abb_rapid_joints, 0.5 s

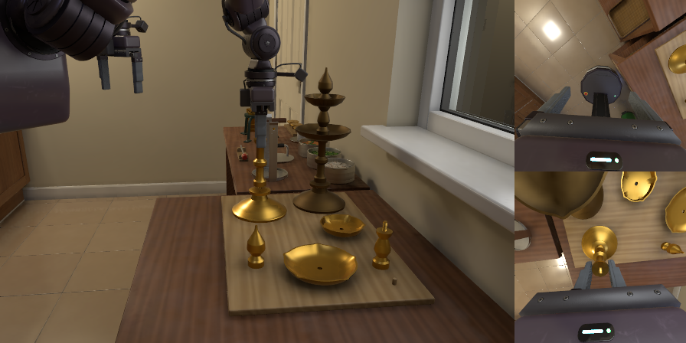R joints -30 138 14 114 -50 26 -165, 440 -328 185, -1 -1 -100, -79 -62 1, 29. L joints 159 9 -135 122 -30 45 -161, 373 42 285, 0 0 -100, 0 -100 0, 110. Torso joints 732. Base. Camera -331 -824 409, 80 52 -31, 55 -84 1
T_ROB_R: MoveAbsJ [-30.2,138.4,14.4,114.4,-50.2,26.4,-164.5], vmax, fine, tool0;
T_ROB_R: g_MoveTo 29.2;
T_ROB_L: MoveAbsJ [159.5,9.2,-135.0,121.9,-30.2,45.1,-160.7], vmax, fine, tool0;
T_ROB_L: g_MoveTo 110.0;
Set_torso [732.1];
Set_base [0.0,0.0,0.0];

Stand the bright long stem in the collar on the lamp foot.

T_ROB_R: MoveAbsJ [-31.1,138.4,14.3,114.2,-49.6,25.8,-164.5], vmax, fine, tool0;
T_ROB_R: g_MoveTo 0.0;
T_ROB_L: MoveAbsJ [159.4,9.1,-135.0,121.8,-30.2,45.1,-160.7], vmax, fine, tool0;
Set_base [-0.1,0.0,0.0];
